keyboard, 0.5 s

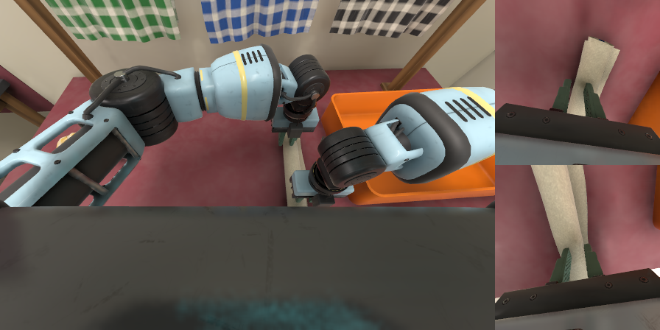R 151 425 120, 0 100 -1, 100 0 1, 24. L 121 426 300, 2 100 0, 100 -2 0, 24. Base. Head 0 63. Camera 1276, 0 89 45, 100 0 0

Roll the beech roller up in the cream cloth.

R> a14 r16 w7 L> d18 r1
